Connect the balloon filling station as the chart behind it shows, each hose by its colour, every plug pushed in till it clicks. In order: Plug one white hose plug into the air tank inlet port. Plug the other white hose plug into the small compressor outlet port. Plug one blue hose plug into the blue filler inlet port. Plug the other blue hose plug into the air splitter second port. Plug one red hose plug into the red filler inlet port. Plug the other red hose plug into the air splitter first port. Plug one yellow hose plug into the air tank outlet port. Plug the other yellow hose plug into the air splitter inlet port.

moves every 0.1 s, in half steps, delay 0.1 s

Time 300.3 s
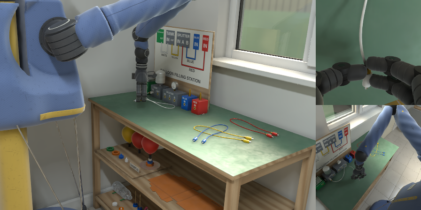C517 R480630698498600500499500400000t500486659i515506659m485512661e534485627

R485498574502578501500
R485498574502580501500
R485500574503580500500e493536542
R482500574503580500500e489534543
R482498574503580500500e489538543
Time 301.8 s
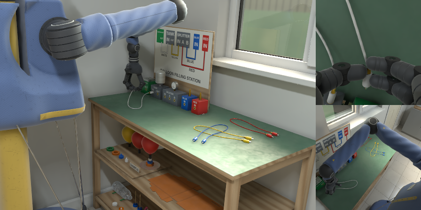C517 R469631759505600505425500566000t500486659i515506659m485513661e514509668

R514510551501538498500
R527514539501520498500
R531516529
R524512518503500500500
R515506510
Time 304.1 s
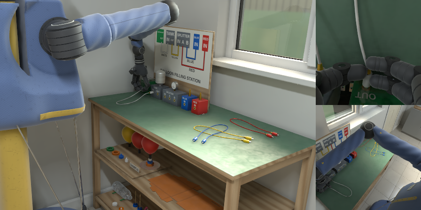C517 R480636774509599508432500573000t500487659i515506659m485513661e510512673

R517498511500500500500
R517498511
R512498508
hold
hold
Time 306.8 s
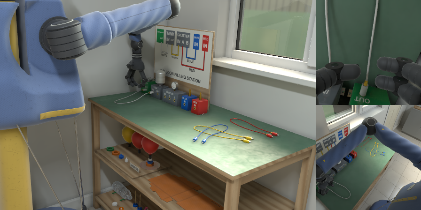C517 R472627761501600501418500557022t500477659i515522660m485521660e514503666

R539496389497436503500e555462420
R552498384497434503500
R556496382499434502500
R557498383497436500500e550466404
R557498383497434500500e543464403
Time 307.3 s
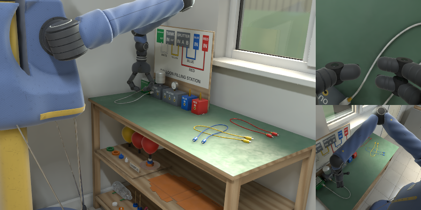C517 R485627727500600501400500495022t500477659i515522660m485521660e529492641

R556498385497434500500e542470402
R557498383499434502500e539470396
R555498386499436502500e532474398
R555498386498436499500e528474393
R556498385498434499500e525478390
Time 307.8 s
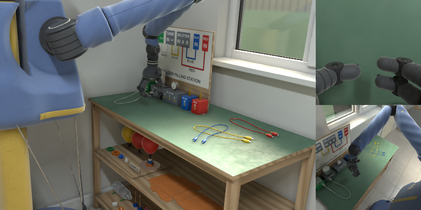C517 R501627695500600501422501437022t500477659i515522660m485521660e539483612

R555496386497436500500e522480388
R556496385497436500500e516484385
R556498385497434500500e512486381
R555498386498436499500e508492383
R555498386498436499500e502492384
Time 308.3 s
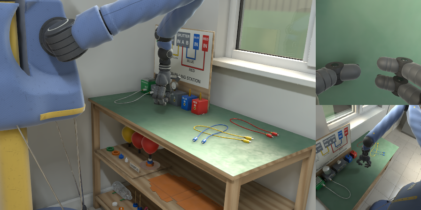C517 R517627664500600501473501404022t500477659i515522660m485521660e543478579

R556496385497434500500e497494377
R553496388497436500500e493498376
R555498384498434499500e486502375
R555496386498434499500e482504377
R554496391497438500500e478508384
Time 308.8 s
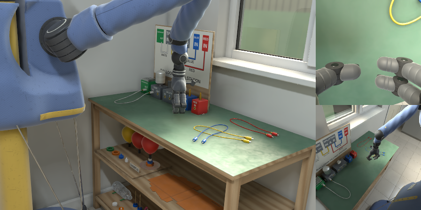C517 R531627635500600501529501404022t500477659i515522660m485521660e540477544

R554498391497438500500
R550504395495438496500e482548382
R545512401492440494500e491582382
R536524418489446491500e499592412
R528534437488454487500e504584443
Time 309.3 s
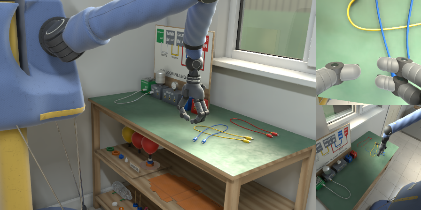C517 R544629606502600499577498436022t500477659i515522660m485521660e535492512

R518530460489468485500e507568467
R507522480492480488500e509554484
R501510493494490492500e508534491
R498502499e504514498
hold
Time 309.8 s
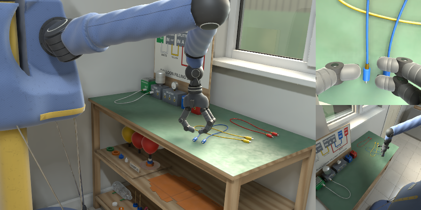C517 R548636598512599494588487455022t500477659i515522660m485521660e537504508

hold
hold
hold
hold
R500496503
hold
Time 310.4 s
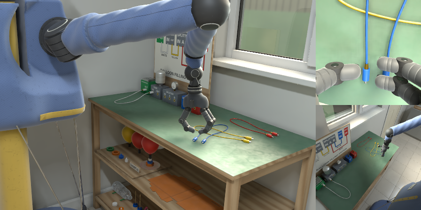C517 R549636598512599493588486455022t500477659i515522660m485521660e537503508

hold
hold
R494504498
R492512494e500534482
R494522492e501548474
R495528490t500504500i500496500m500496500
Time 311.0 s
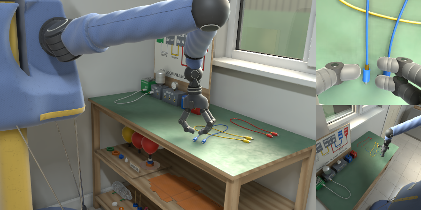C517 R548638597512599493588486455022t500477659i515522660m485521660e537508506

R494522495t500505500i500495500
R496514499501500498500i500495500m500495500
Rt500504500i500495500m500495500
R497500500i500495500m500495500
Rt500503500i500495500m500495500
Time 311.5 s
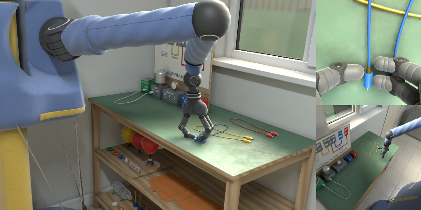C517 R548643596512599494588486455009t500483658i515515660m485515660e538511506

Rt500499500i500495500m500501500
Rt500498500i500495500
Ri500495500
Rt500501500i500500499m500499500
Rt500504499i500500499m500496499
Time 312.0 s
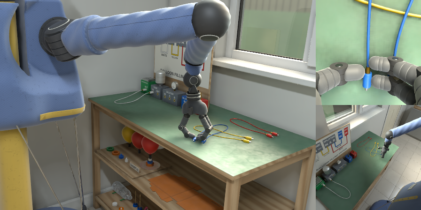C517 R548643596512599494588486455007t500483658i515508660m485515660e538511506

R497498500t500506498i500499498m500495498
R497494500t500503499i500499499m500497499
R496488502
R495478509t500502499m500497500
R494466519i500498499m500496499
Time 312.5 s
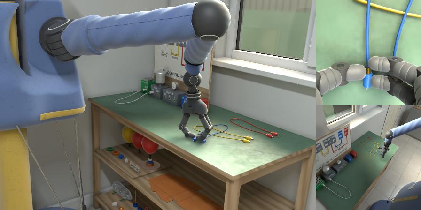C517 R547641597512599494588486455004t500485658i515509659m485514660e537510506

R491456532500504500500t500503498
R488454542499512502500t500504498i500497499m500495498
R484462552499526502500t500505498e520468557
R482472561499542502500t500505497i500497499m500495498e526468572
R482484564500560503500t500506497i500496499m500494498e526480577
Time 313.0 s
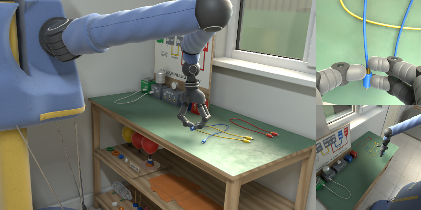C517 R544631609510599491578487439003t500485658i515508659m485513660e542502520

R484492565502572504500t500507496i500496498e524492573
R481496565503578503500i500496498m500493497e523500569
R481498565503580503500t500508496i500495498m500492497e521508562
R482498564503580503500e517510551
R482500564503580503500t500509495i500495497m500491496
